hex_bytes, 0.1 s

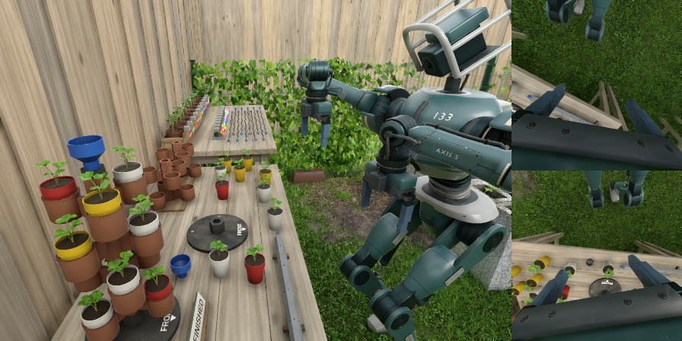R 185 307 934, 0 100 0, 37 0 -93, 110. L 300 398 609, 0 100 0, 37 0 -93, 110. Base. Camera 611, -1 41 91, 100 2 0

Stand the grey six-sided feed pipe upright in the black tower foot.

80080080080080080000080080080080080080000094A7607A0
